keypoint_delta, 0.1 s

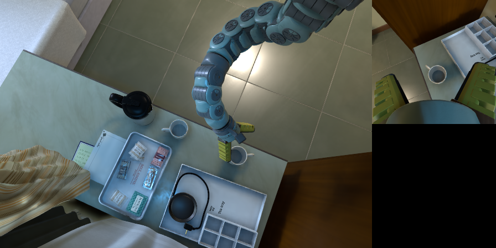R 178 812 98, 57 67 -47, -64 1 -77, 87. Camera 1074, 0 98 20, 100 0 0

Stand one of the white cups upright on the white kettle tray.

R500504500
